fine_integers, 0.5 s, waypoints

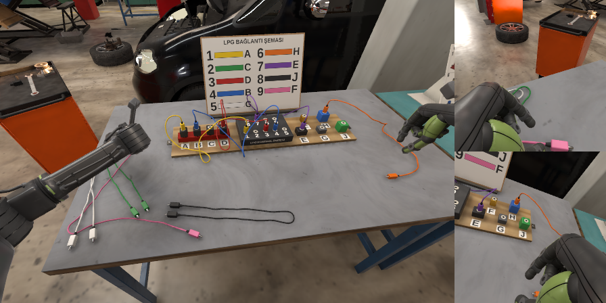R 494 -395 1037, 3 17 -98, 98 -17 0, 12, tips 15 28 124, 15 66 125, 6 44 74, -10 40 66, -21 39 60. L 606 378 883, 62 3 -78, 3 -100 -1, 12, tips 15 -28 124, 15 -66 125, 6 -44 74, -10 -40 66, -21 -39 59. Base. Head 4 45. Camera 103 5 1375, 70 5 -71, 7 -100 0
49376,-39510,103712,-23189,-19443,-2067,1177,1476,2779,12411,1508,6556,12526,621,4356,7444,-1001,4004,6608,-2135,3871,5951,60629,37788,88303,-29442,-456,-10291,1167,1519,-2808,12447,1508,-6596,12513,637,-4353,7433,-961,-4011,6574,-2097,-3927,5931,0,0,0,670,7902

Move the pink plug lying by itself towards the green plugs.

49379,-39544,103713,-23222,-19477,-2070,1154,1474,2791,12411,1437,6611,12483,610,4363,7461,-1009,4077,6576,-2111,3860,5948,60824,37822,86631,-29361,-570,-10356,1171,1506,-2800,12446,1497,-6561,12509,622,-4347,7362,-974,-4021,6496,-2162,-3928,5976,8,14,-2,650,7902
